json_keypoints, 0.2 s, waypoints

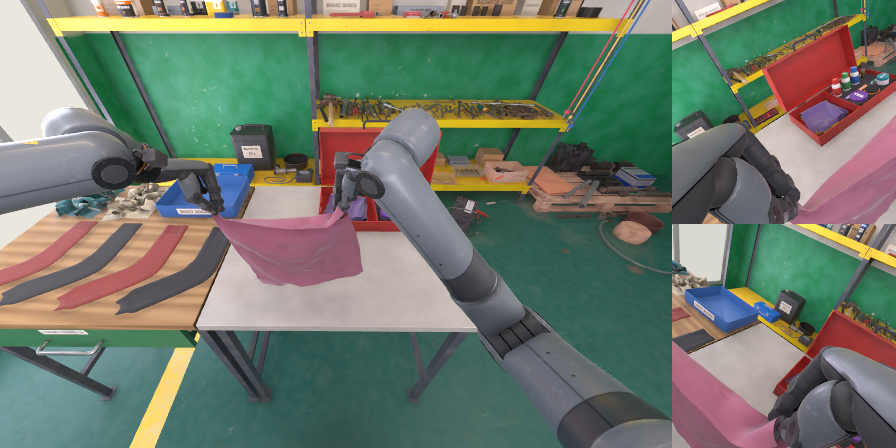R 559 -9 1127, -6 25 -97, 97 25 1, 0, tips 15 41 123, 24 50 125, 6 49 125, -14 42 56. L 551 253 1133, -6 -26 -96, -98 20 0, 0, tips 16 -38 122, 23 -47 124, 6 -44 123, -14 -43 57. Base. Head 0 42. Camera 134 0 1461, 74 0 -67, 0 -100 0
{"right": {"points": [565.5, -38.5, 1243.5, 548.9, -11.2, 1127.4, 568.2, -6.1, 1127.5], "thumb": [15.2, 41.2, 123.3], "index": [23.7, 50.2, 124.8], "middle": [5.6, 48.6, 124.8], "ring": [-13.5, 42.4, 56.4]}, "left": {"points": [557.3, 284.1, 1249.2, 540.9, 255.3, 1133.4, 560.4, 251.2, 1133.4], "thumb": [15.5, -37.8, 121.7], "index": [23.5, -47.3, 123.9], "middle": [5.6, -44.0, 123.1], "ring": [-13.6, -43.2, 56.7]}, "base": [0.0, 0.0, 0.000], "head": [0.001, 0.734]}

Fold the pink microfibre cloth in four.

{"right": {"points": [566.2, -36.6, 1245.2, 549.8, -9.1, 1129.2, 569.1, -4.0, 1129.4], "thumb": [22.5, 75.5, 104.6], "index": [21.6, 29.5, 114.3], "middle": [5.6, 32.1, 114.4], "ring": [-13.4, 42.5, 56.3]}, "left": {"points": [557.9, 285.6, 1251.1, 541.7, 257.1, 1135.3, 561.3, 253.0, 1135.3], "thumb": [20.6, -66.4, 107.7], "index": [22.3, -30.0, 115.2], "middle": [5.6, -31.1, 114.4], "ring": [-13.5, -43.3, 56.8]}, "base": [0.0, 0.0, 0.001], "head": [-0.001, 0.734]}
